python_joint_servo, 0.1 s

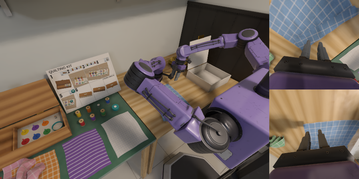R joints 113 34 55 92 -42 -74 -25, 541 -139 95, -1 17 -98, -100 -1 1, 28. L joints 114 20 56 91 -40 -79 108, 507 66 93, -5 -2 -100, -48 88 0, 26. Torso joints 690. Base. Camera 4 541 717, 64 -38 -67, -53 -85 -2
right.servo_j([1.976, 0.600, 0.960, 1.599, -0.731, -1.283, -0.444])
right.gripper.move(0.028)
left.servo_j([1.991, 0.351, 0.977, 1.589, -0.703, -1.376, 1.892])
left.gripper.move(0.026)
torso.move(0.690)
base.move(0.000, 0.000, 0.000)

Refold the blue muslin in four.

right.servo_j([1.875, 0.504, 0.997, 1.343, -0.675, -1.334, -0.558])
left.servo_j([1.901, 0.213, 1.007, 1.379, -0.730, -1.396, 1.800])
